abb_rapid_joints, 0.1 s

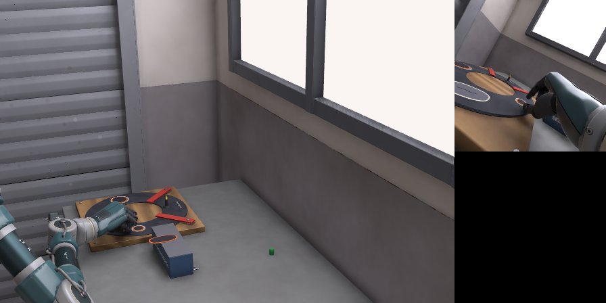R joints 32 35 -78 123 -44 -63 90, 477 59 47, 68 32 -66, 67 12 74, 2, tips 15 34 125, 16 59 125, 6 44 74, -10 40 66, -21 39 59. Torso joints 634. Base. Camera 66 -1438 783, 41 85 -33, 90 -44 -2
MoveAbsJ [32.1,34.7,-78.5,123.2,-43.9,-62.7,90.1], vmax, fine, tool0;
g_MoveTo 2.1;
Set_thumb [14.9,34.4,124.7];
Set_index [16.1,59.4,125.4];
Set_middle [6.5,43.7,74.1];
Set_ring [-9.6,40.0,65.9];
Set_little [-21.2,38.5,59.3];
Set_torso [633.7];
Set_base [0.0,0.0,0.0];

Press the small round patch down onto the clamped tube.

MoveAbsJ [34.5,35.2,-78.6,123.4,-40.3,-61.2,87.4], vmax, fine, tool0;
g_MoveTo 1.6;
Set_thumb [14.9,34.5,124.7];
Set_middle [6.2,43.1,73.6];
Set_ring [-9.6,39.9,65.9];
Set_little [-20.6,38.8,58.7];
Set_base [0.0,-0.1,0.0];
